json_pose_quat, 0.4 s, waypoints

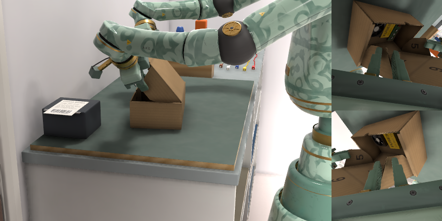R 547 -98 144, -22 71 -67, -23 -71 -67, 22. L 547 107 143, -24 -70 -67, 22 -71 67, 21. Base. Camera 380 1358 478, 8 -95 -31, -100 -9 1
{"right": {"position": [0.547, -0.098, 0.144], "rotation": [0.376, -0.913, 0.065, 0.147], "gripper": 0.022}, "left": {"position": [0.547, 0.107, 0.143], "rotation": [0.375, 0.913, 0.056, -0.152], "gripper": 0.021}, "base": [0.000, 0.000, 0.000]}

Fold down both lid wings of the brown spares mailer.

{"right": {"position": [0.545, -0.100, 0.142], "rotation": [0.378, -0.912, 0.063, 0.148], "gripper": 0.020}, "left": {"position": [0.551, 0.123, 0.153], "rotation": [0.376, 0.913, 0.058, -0.149], "gripper": 0.036}}
